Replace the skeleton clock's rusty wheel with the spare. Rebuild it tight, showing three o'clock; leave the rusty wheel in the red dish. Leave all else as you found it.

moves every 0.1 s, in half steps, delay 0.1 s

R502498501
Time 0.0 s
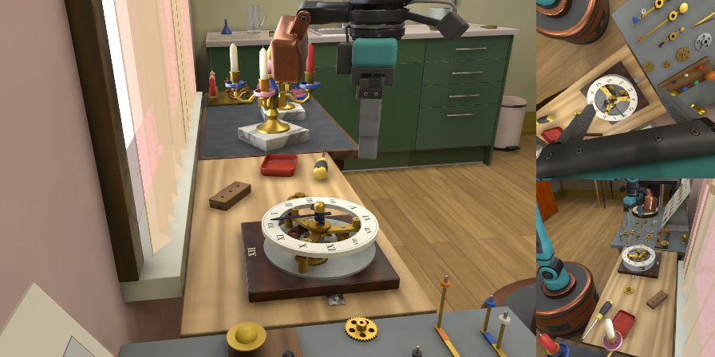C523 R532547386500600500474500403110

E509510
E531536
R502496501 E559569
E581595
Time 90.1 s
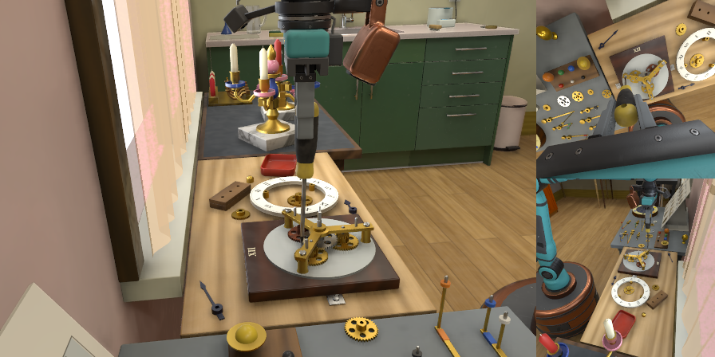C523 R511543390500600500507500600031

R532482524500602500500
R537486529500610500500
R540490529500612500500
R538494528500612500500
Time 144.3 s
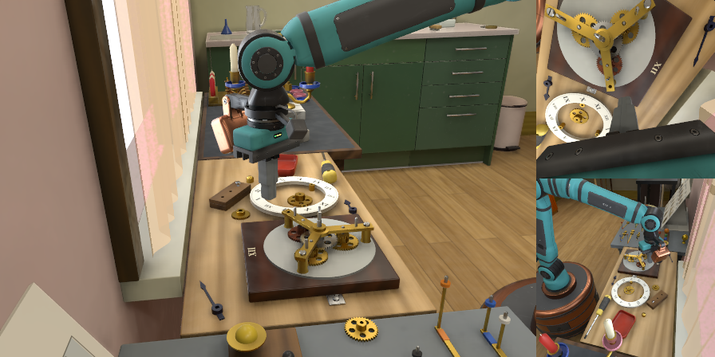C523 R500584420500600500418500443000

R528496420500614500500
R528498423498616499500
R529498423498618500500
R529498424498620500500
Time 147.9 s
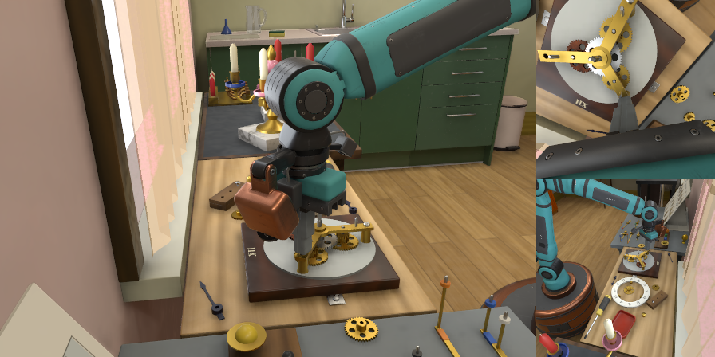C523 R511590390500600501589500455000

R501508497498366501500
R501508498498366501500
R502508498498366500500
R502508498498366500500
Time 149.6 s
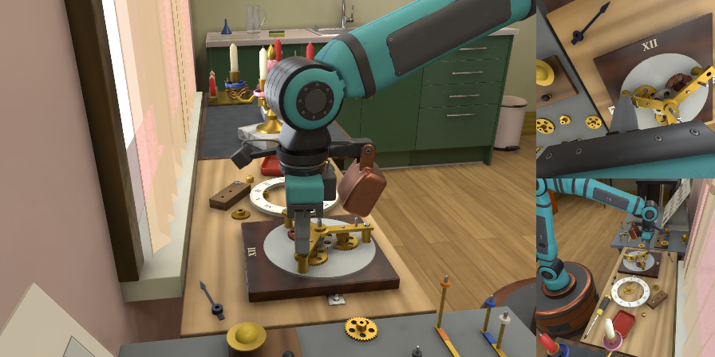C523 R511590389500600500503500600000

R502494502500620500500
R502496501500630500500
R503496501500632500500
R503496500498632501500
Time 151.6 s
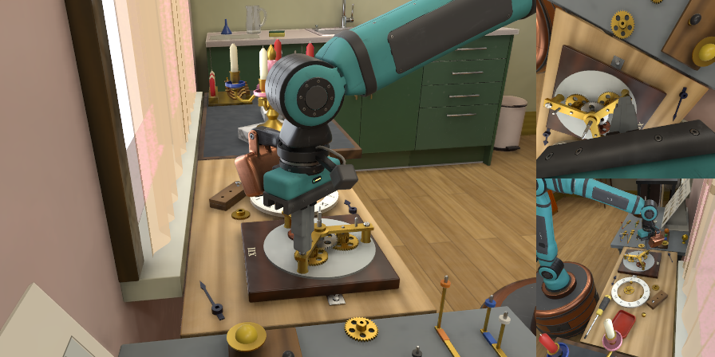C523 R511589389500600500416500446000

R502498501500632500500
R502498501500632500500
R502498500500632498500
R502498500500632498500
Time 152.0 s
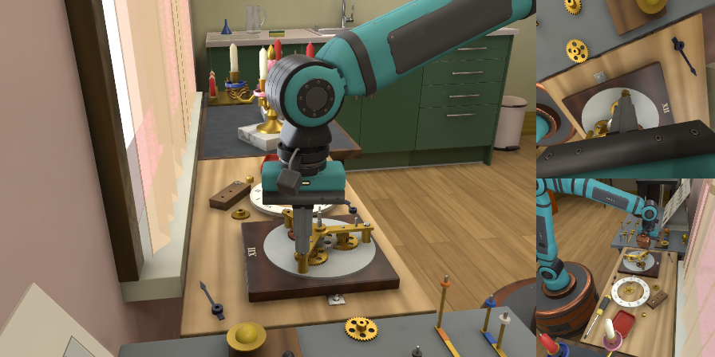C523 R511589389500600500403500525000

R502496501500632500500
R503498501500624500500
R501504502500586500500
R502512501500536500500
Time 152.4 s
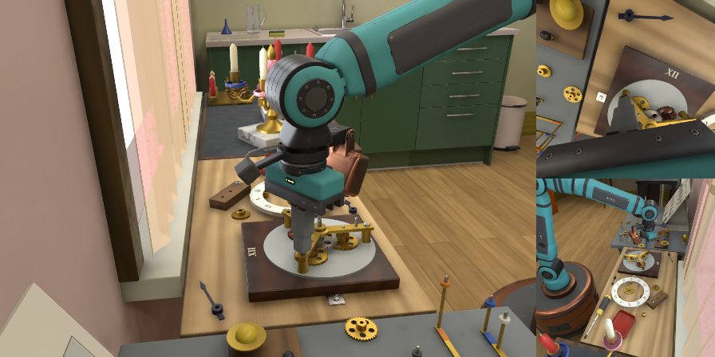C523 R511589389500600500445500584000

R502512501500466500500
R502508501500412500500
R502508501500378500500
R501508501500368500500
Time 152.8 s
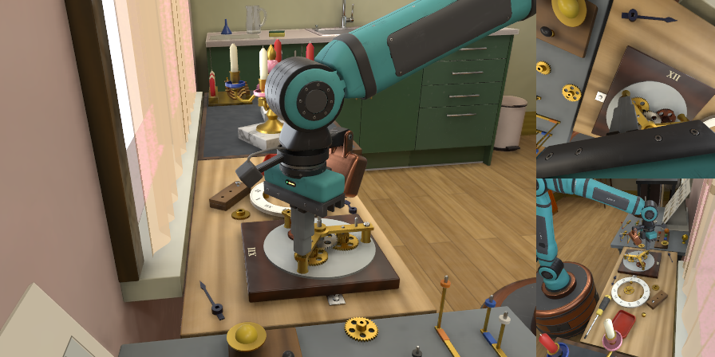C523 R511590389500600500425500566000

R501508502500366500500
R501508502500366500500
R500508502500366500500
R500508502500364502500
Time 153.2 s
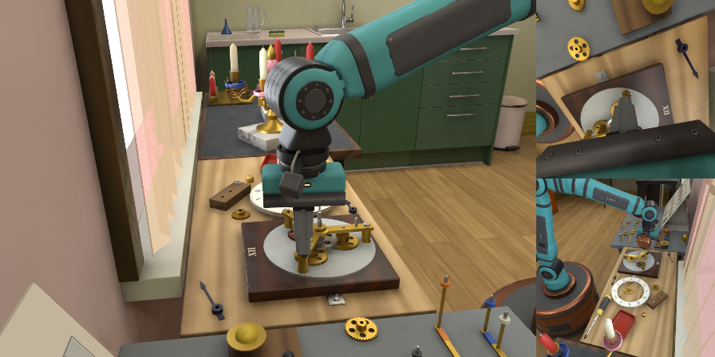C523 R511590389501600500402501480000

R500508502500364502500
R499508502499364502500
R500508500499366502500
R500508500499366501500
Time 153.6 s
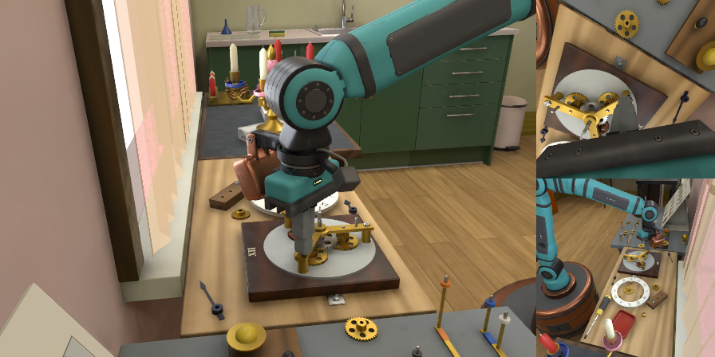C523 R511590389501600500448501414000

R500508500498366501500
R498508501499366503500
R498508498498366502500
R498508498498366502500
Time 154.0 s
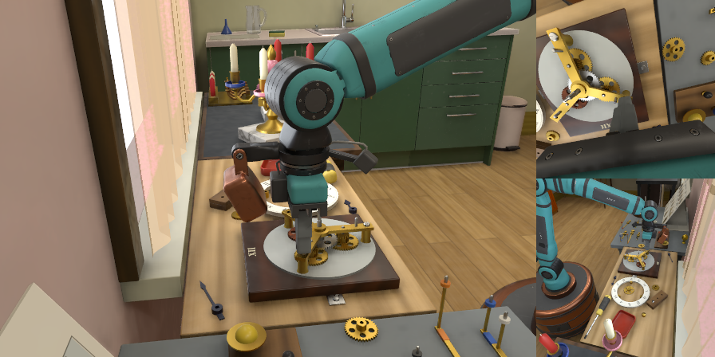C523 R511590389500600500527500404000

R499508498498364499500
R499508497499364502500
R500508497499366502500
R500508497498366501500
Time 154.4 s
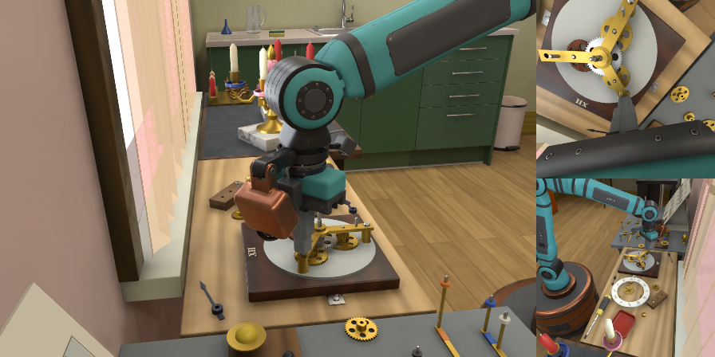C523 R511590390500600501589500455000

R501508497497366499500
R501508498498364499500
R502508498498366500500
R502508498500366500500
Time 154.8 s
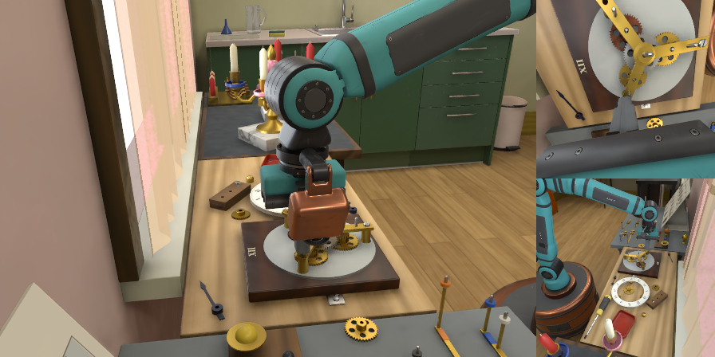C523 R511590389500600500594500535000

R503508497500366500500
R504508498500364500500
R504508498499364499500
R503508498499372498500
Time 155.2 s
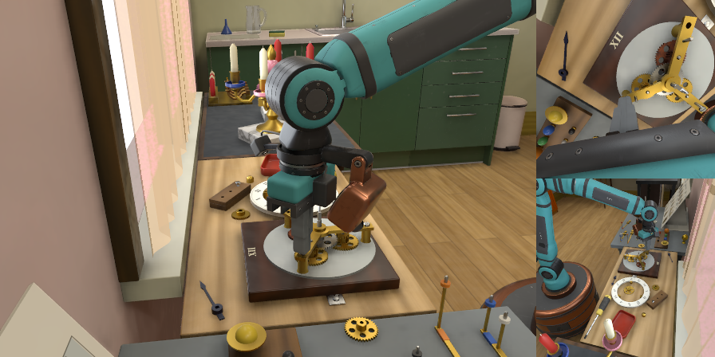C523 R510590389499600500538500592000

R504508498499412498500
R504508499500456500500
R504508500500486500500
hold
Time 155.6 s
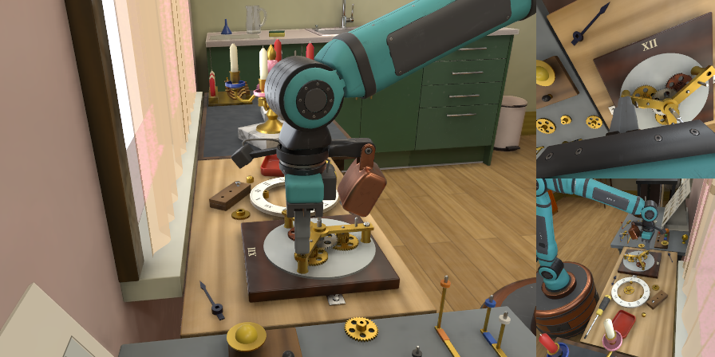C523 R511590389499600500501500600000

hold
R504500500
R504490500500506498500
R504490500500544500500
R502490500500588500500
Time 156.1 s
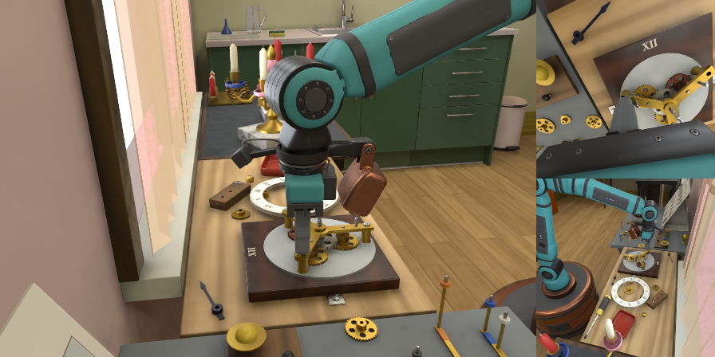C523 R511589389500600500508500600000

R502494502500620500500
R500496502498630500500
R501496502498632501500
R503496500498632501500
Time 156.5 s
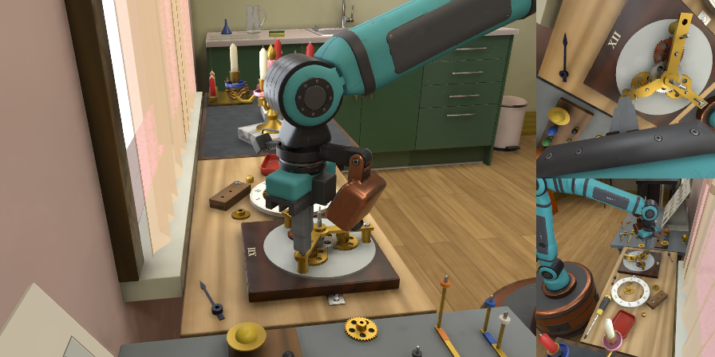C523 R511589389500600500575500566000

R503496500500632500500
R502498501500632500500
R501498503500632500500
R502498502500632500500
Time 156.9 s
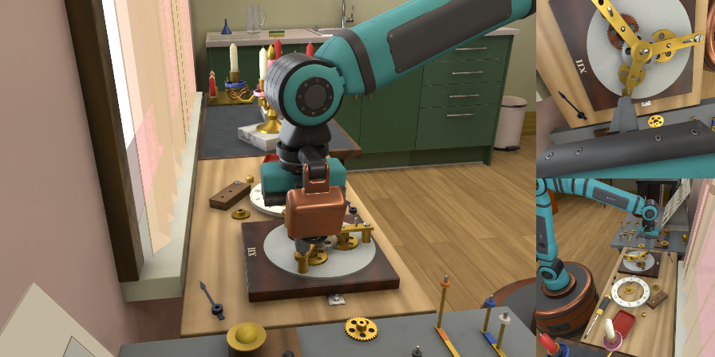C523 R511589389500600500599500490000

R502496502500632500500
R503496501500632500500
R503498501501632502500
R503498500501632502500
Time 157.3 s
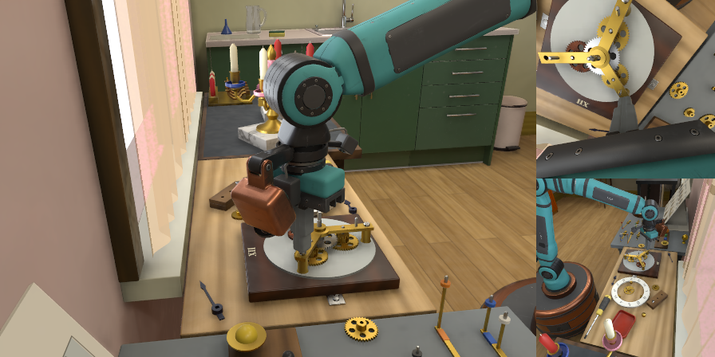C523 R511589389500600500560500420000

R503498500500632500500
R502496501500632500500
R501498502500632500500
R502498502500632502500
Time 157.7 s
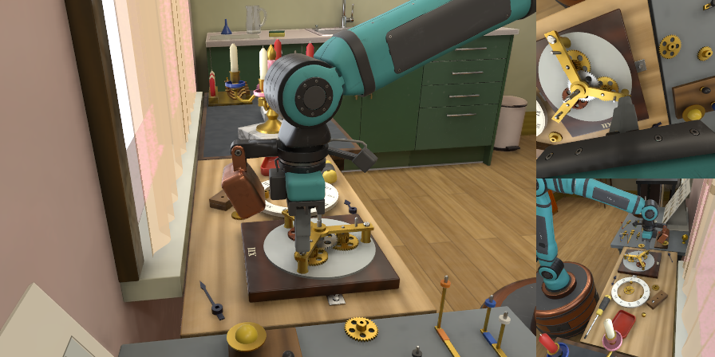C523 R511589389500600500482500402000

R502498502500632502500
R503496501500632500500
R503496501500632500500
R503498500500632500500
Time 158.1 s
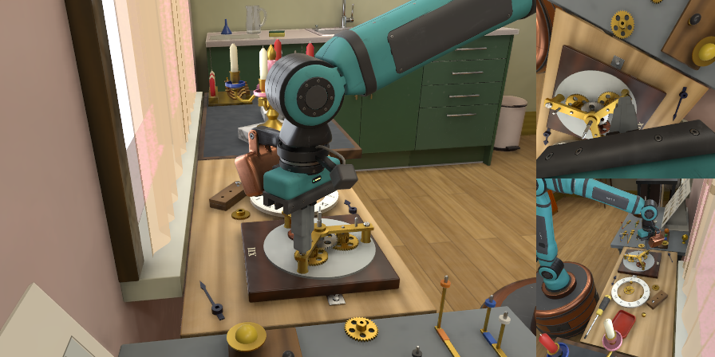C523 R511589389500600500416500446000

R502498501500632500500
R502498501501632498500
R502498500500632498500
R502498500500632500500
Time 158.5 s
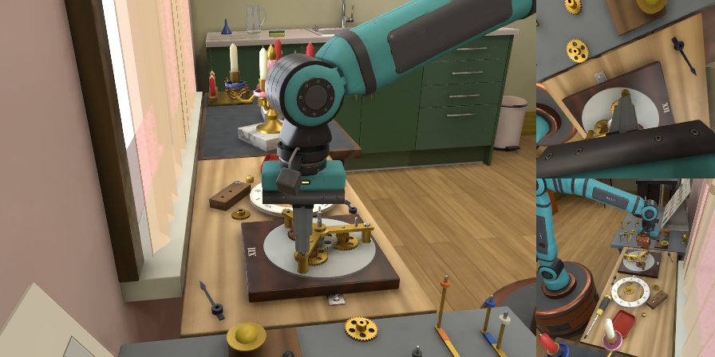C523 R511589389500600500403500525000

R502496501500632500500
R501498502500624500500
R501506502500586500500
R502512501500536500500
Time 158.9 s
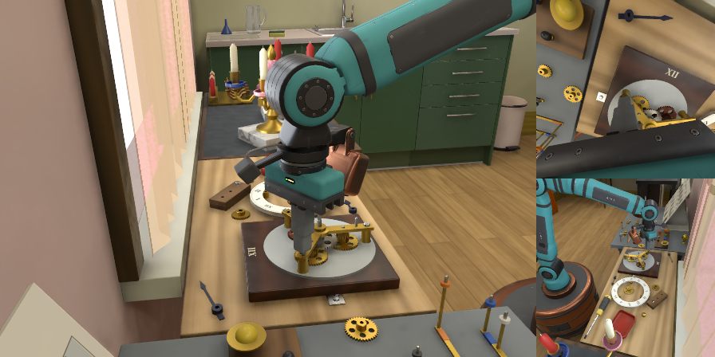C523 R511589389500600500446500584000

R503510502500466500500
R503508502500412500500
R503508502500378500500
R501508501500368500500
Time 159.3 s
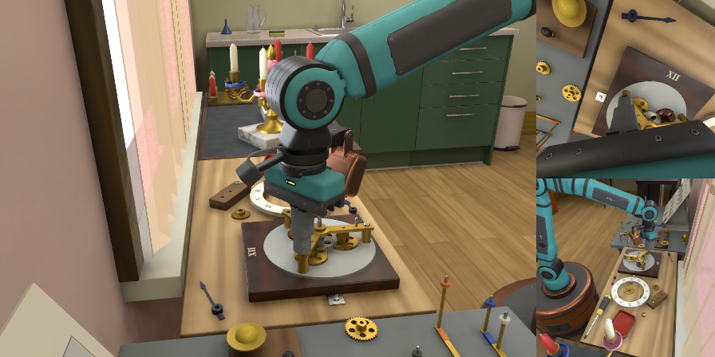C523 R511590389500600500419500558000

R501508502500366500500
R501508502500364500500
R500508502500364500500
R500508502500364502500
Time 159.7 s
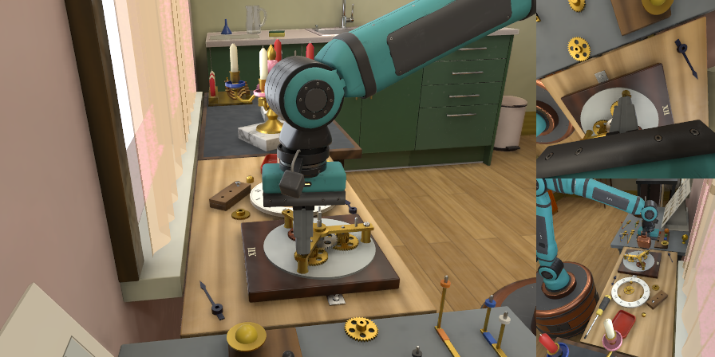C523 R511590389501600500402500480000

R500508502500366502500
R499508502499366502500
R499508502499366502500
R499508501500366503500
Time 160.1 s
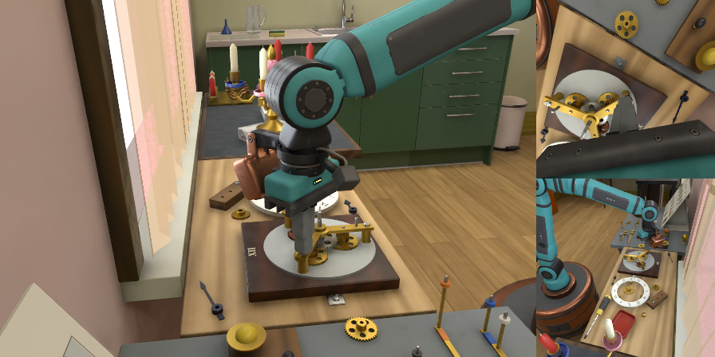C523 R511590389501600500440500420000

R498508501499366503500
R498508501499364503500
R498508498498364502500
R498508498498364502500
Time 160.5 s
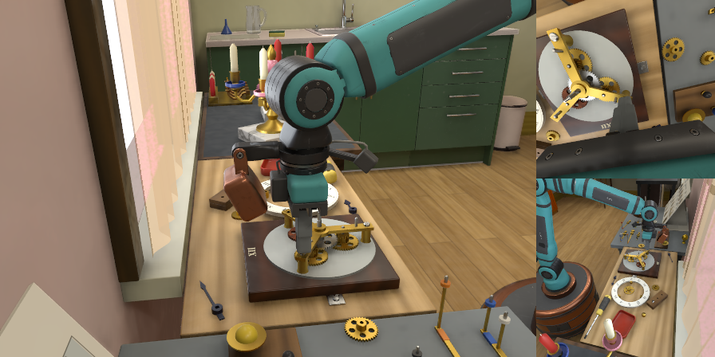C523 R511590389501600500517500402000

R499508498499366502500
R499508497499366502500
R500508497499366502500
R500508497498366501500
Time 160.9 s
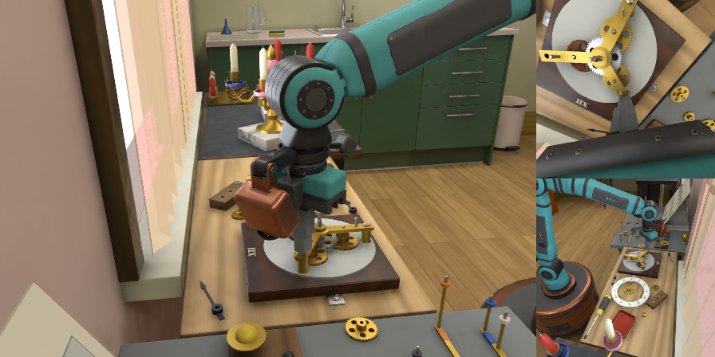C523 R511589390500600501589500455000

R501508497498366501500
R501508498500364500500
R502508498500364498500
R502508498500364498500
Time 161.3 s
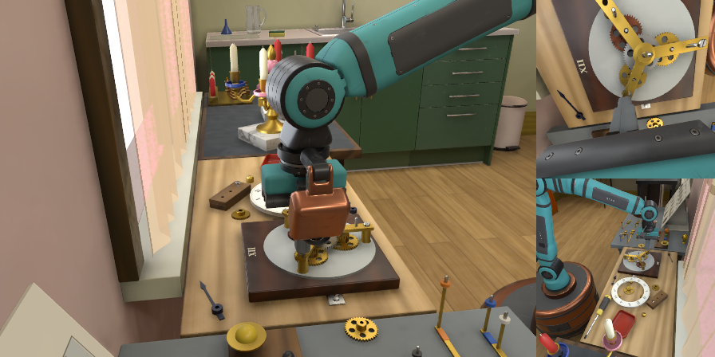C523 R511589390499600501597500525000

R503508497498366499500
R502508497498366499500
R503508497499366499500
R503508498499372498500
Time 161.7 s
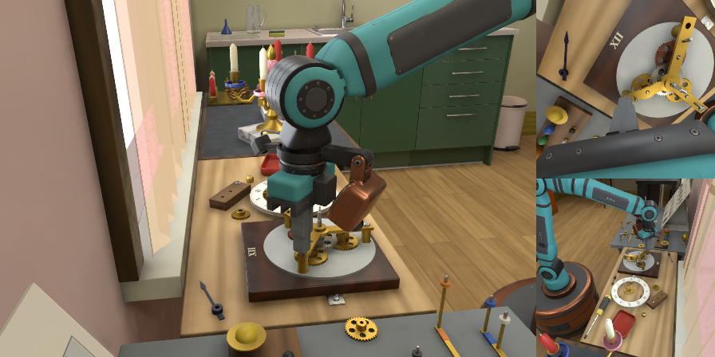C523 R510589389500600500539500592000

R504508498500410500500
hold
R504508500500486500500
hold
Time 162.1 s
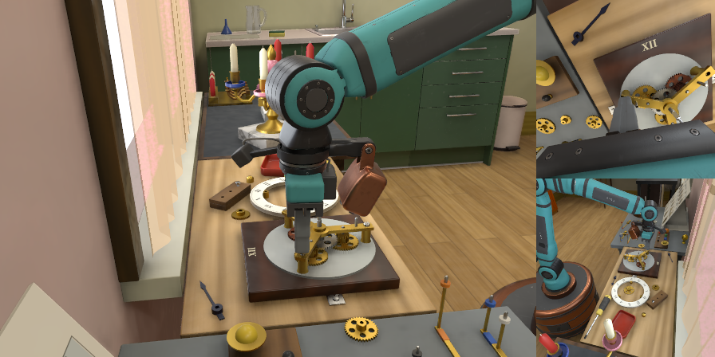C523 R510589389499600500501500600000

hold
R504500500
R504490500500506498500
R504490500500544500500
R502490500500588500500
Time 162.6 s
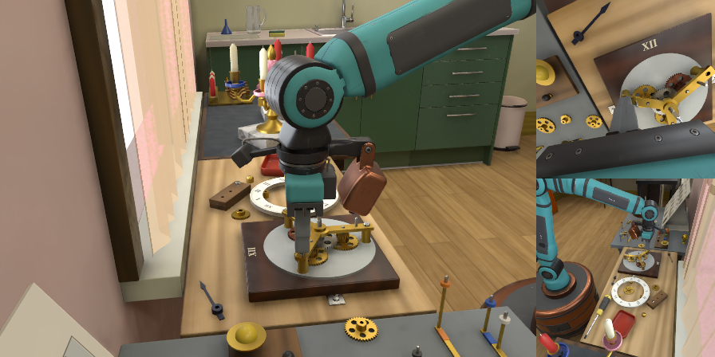C523 R511589389500600500508500600000

R502494502498620500500
R502496501498630500500
R503496501498632501500
R503496500500632500500
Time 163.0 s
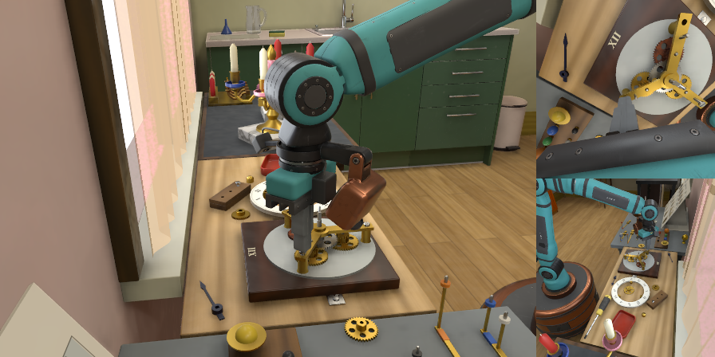C523 R511588389500600500575500566000

R502498501500632500500
R502498501500632500500
R502498501500632500500
R502496502500632500500
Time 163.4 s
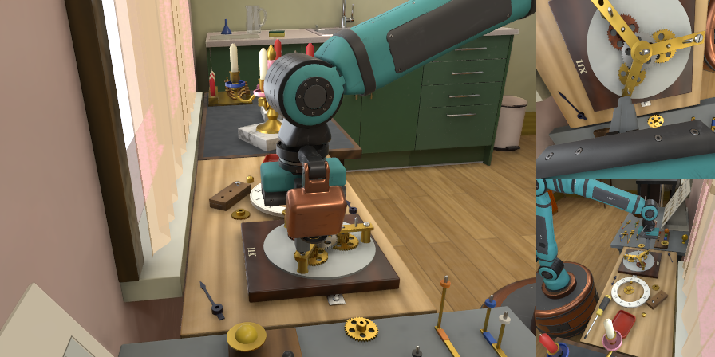C523 R511589389500600500599500490000

R502496502500632500500
R503496501501632502500
R503498501501632502500
R503498500501632502500
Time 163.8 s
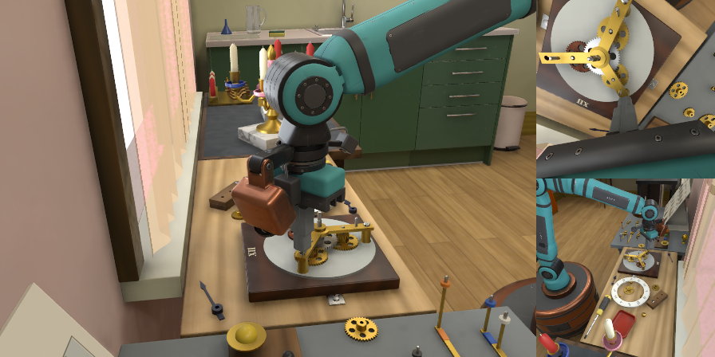C523 R511588389500600500560500420000

R502498501500632500500
R502498501500632500500
R502496500500632500500
R502496500500632502500
